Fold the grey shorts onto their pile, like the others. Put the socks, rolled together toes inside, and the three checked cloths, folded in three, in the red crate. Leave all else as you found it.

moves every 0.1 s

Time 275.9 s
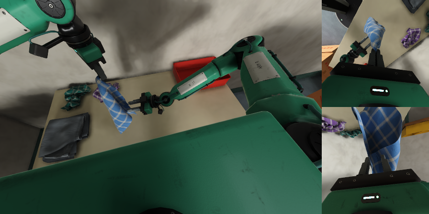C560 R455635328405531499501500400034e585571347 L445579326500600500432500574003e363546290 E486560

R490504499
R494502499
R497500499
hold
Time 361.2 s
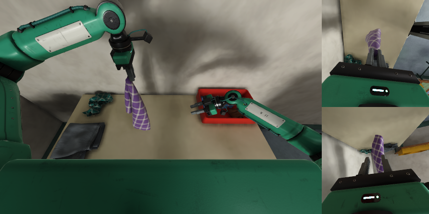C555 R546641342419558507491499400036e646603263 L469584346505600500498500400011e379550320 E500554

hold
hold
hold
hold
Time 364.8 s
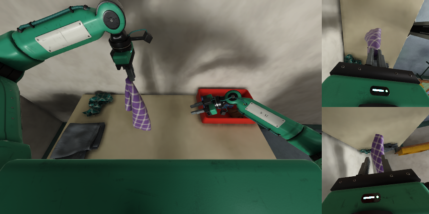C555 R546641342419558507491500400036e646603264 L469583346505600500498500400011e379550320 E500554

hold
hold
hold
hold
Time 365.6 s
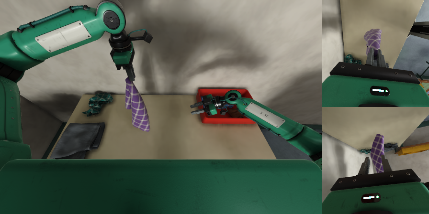C555 R546641342419558507491500400036e646603264 L469583346505600500498500400011e379550320 E500554

hold
hold
hold
hold
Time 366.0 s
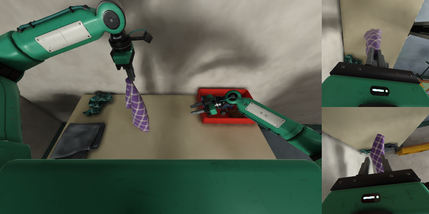C555 R546641342419558507491500400036e646603264 L469583346505600500498500400011e379550320 E500554

hold
hold
hold
hold
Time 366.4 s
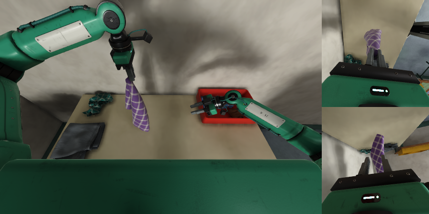C555 R546641342419558507491500400036e646603264 L469583346505600500498500400011e379550320 E500554

hold
hold
hold
L499499498500501500500
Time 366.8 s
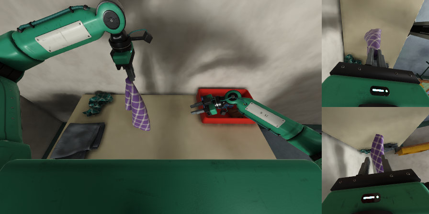C555 R546641342419558507491500400036e646603264 L469583346505600500498500400011e379550320 E500554

L499499498500504500500
L499498498500508500500
L499497498500511500500
L498497498500514500500
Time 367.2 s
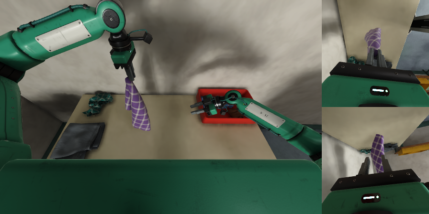C555 R546641342419558507491500400036e646603264 L469583346505600499485500401011e380550320 E500554

L498497497500516500500
L498496497501516500500
L499496497501516500500
L498496498500517500500
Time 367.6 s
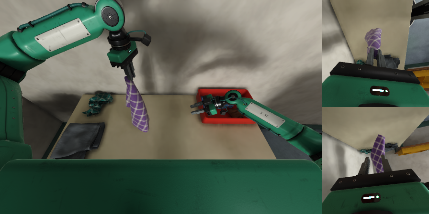C555 R546641342419558507491500400036e646603264 L468582345504600498461500408011e380551321 E500554

L498496498500517500500
L498496497500516499500e501497500
L498497497500516499500e499491498
L498496497500516500500e499488498
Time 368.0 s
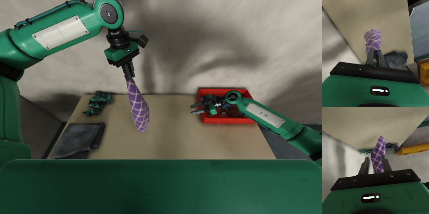C555 R546641342419558507491500400036e646603264 L468581345504600497439500420011e380549320 E500554

L498496497500516500500e500492499
L499496498500517500500e502497501
L498497498500517500500e501501501
L498496498501516499500
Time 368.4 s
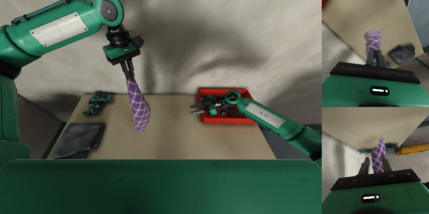C555 R546641342419558507491500400036e646603264 L467579344503600496421499438011e380547320 E500554

L498496497501516499500
L498497497500517500500e502493500
L498497497500517500500e500488498
L499496498500516500500
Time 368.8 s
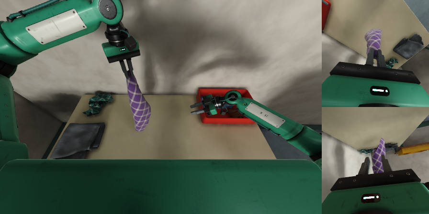C555 R546641342419558507491500400036e646603264 L467578344502600495409500460011e379545319 E500554

L498496497500516500500
L498497498500515500500
L498497498500512499500e501498500
L499498498500509499500
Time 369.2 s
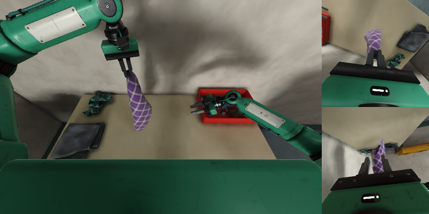C555 R546641342419558507491499400036e646603263 L466577343501600495402500479011e380544319 E500554

L499498498501505500500
L499499498501502500500
L499499499500501500500
L499499499
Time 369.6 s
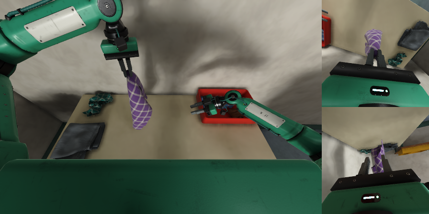C555 R546641342419558507491500400036e646603264 L466577343501600495402500483011e380544320 E500554

hold
hold
hold
hold
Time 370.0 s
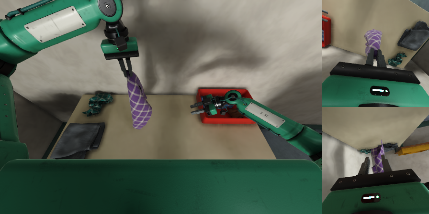C555 R546641342419558507491500400036e646603264 L466577343501600495402500483011e380544320 E500554

hold
hold
hold
hold
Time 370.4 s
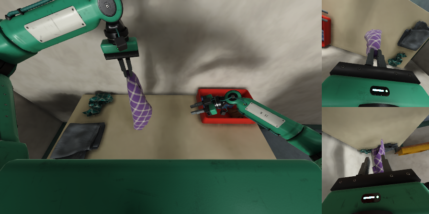C555 R546641342419558507491500400036e646603264 L466577343501600495402500483011e380544320 E500554

hold
hold
hold
hold
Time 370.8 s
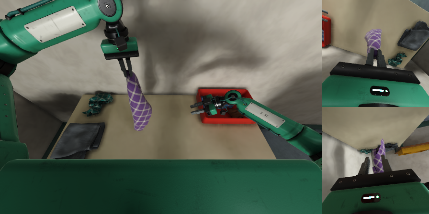C555 R546641342419558507491500400036e646603264 L466577343501600495402500483011e380544320 E500554

hold
hold
hold
hold
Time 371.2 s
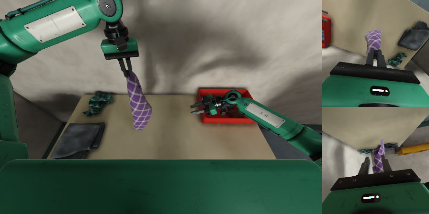C555 R546641342419558507491500400036e646603264 L466577343501600495402500483011e380544320 E500554

hold
hold
hold
hold
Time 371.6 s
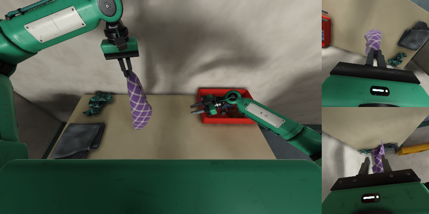C555 R546641342419558507491500400036e646603264 L466577343501600495402500483011e380544320 E500554

hold
hold
hold
hold
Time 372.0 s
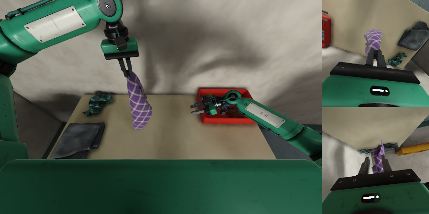C555 R546641342419558507491500400036e646603264 L466577343501600495402500483011e380544320 E500554

hold
hold
hold
hold
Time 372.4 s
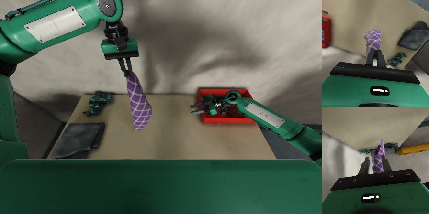C555 R546641342419558507491500400036e646603264 L466577343501600495402500483011e380544320 E500554

hold
hold
hold
hold
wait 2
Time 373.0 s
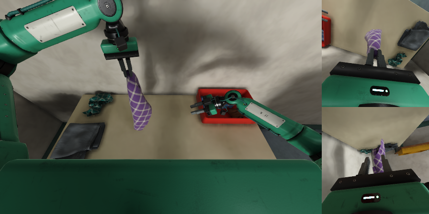C555 R546641342419558507491500400036e646603264 L466577343501600495402500483011e380544320 E500554

R495498499501500501500
R490497500501501502500
R481495502501502505500
R472493504501503507500
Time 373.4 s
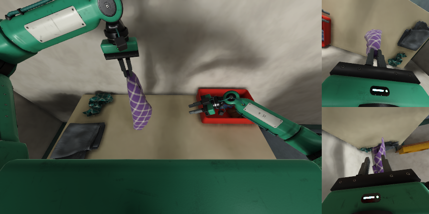C555 R542640343417555509490500401036e645605265 L466577343501600495402500483011e380544320 E500554

R465492506501503508500
R462491507501504509500
R460491508502504510500
R460491507502504510500
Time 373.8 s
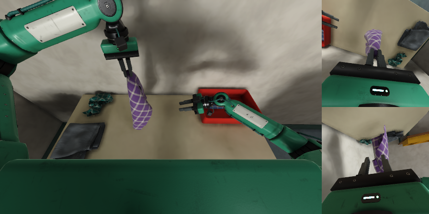C555 R529638346412545514485500401036e638613269 L466577343501600495402500483011e380544319 E500554

R461491508502504509500
R461491508501504507500
R462491509501504506500
R462492509501504506500
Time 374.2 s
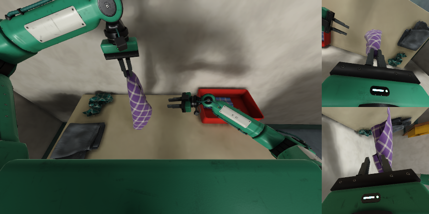C555 R512634351408533519480500402036e628621276 L466577343501600495402500483011e380544320 E500554

R462492509502504505500
R462492509502504505500
R466492508501503505500
R472493507501503504500
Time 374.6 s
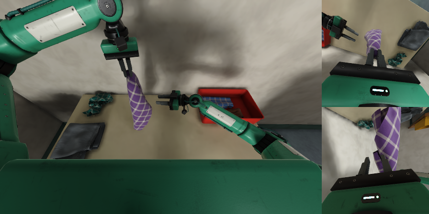C555 R496631355407526525474501403036e617627283 L466577343501600495402500483011e380544319 E500554

R481495505
R488497502501501502500
R495498500
R499499499
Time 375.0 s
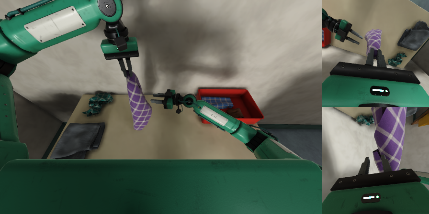C555 R488630358406522527472501404036e612629286 L467577343501600495402500483011e380544319 E500554

hold
hold
hold
hold
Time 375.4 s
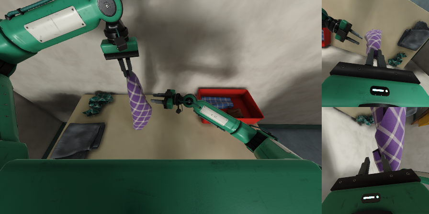C555 R488630358406522528472501404036e612629286 L466577343501600495402500483011e380544319 E500554

hold
hold
hold
hold
R496499502500504500500
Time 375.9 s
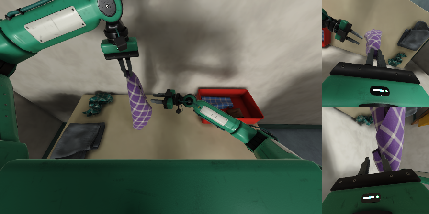C555 R488630358406522528472501404036e612629286 L466577343501600495402500483011e380544319 E500554

R491498504500507500500
R488497503500508500500
R488497503500508500500
R489499502500506500500e480518493
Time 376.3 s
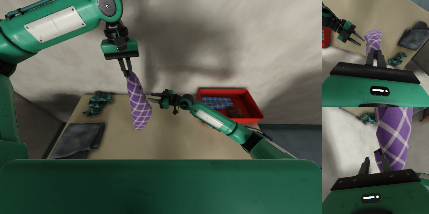C555 R484630360410522538461500408036e608632286 L466577343501600495402500483011e380544319 E500554

R489500500500504500500e478518491
R489502500500503500500e479516492
R490502501500503500500e480514494
R490502501e481512496
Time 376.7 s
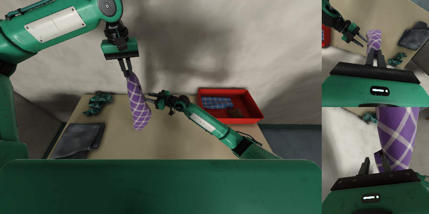C555 R479631361412522542457500410036e599639282 L467577343501600495402500483011e380544319 E500554

R489501502e482509498
R489501503e483507500
R491502504e484506501
R495501502e490503501
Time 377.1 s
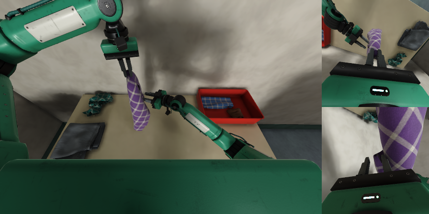C555 R474631363412522542457500410036e592643281 L467577343501600495402500483011e380544319 E500554

hold
hold
hold
R500499499
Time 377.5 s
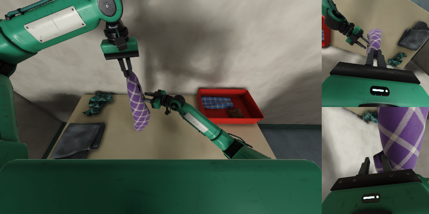C555 R474632363412522542457500410036e591643281 L467577343501600495402500483011e380544319 E500554

R500499499
hold
hold
hold
hold
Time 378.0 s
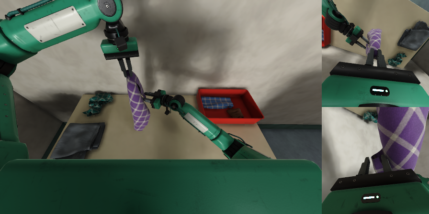C555 R474632363412522542457500410036e591643281 L467577343501600495402500483011e380544319 E500554

hold
hold
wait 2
R500499498500500500492e497502499
R500499497500500500485e494504496
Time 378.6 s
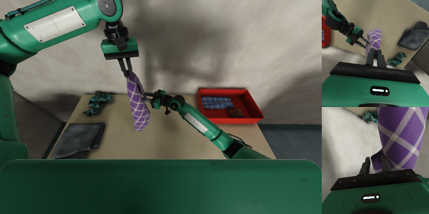C555 R474632363412522542457500410022e590644281 L466577343501600495402500483011e380544319 E500554

Re493505494
R500499497501500500490e493505495
R500499497500500500490e495504497
R500499497500500500497
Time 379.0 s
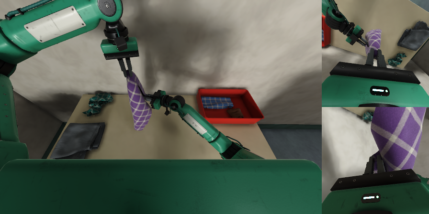C555 R474632362412522542457500410011e588646278 L467577343501600495402500483011e380544319 E500554

hold
R500499497500500500495
hold
R499498497
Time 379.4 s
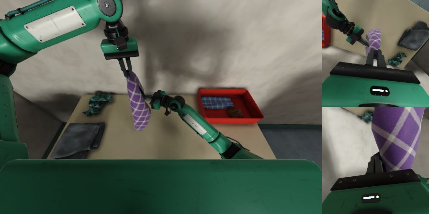C555 R473632362412522542457500410002e587646278 L467577343501600495402500483011e380544319 E500554

hold
R500499498
hold
hold
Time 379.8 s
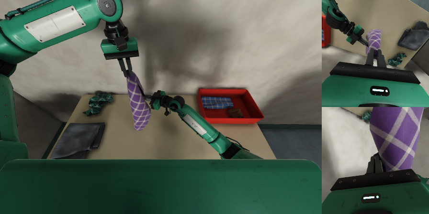C555 R473631361412522542457500410002e587646277 L467577343501600495402500483011e380544319 E500554

hold
hold
hold
R502499499
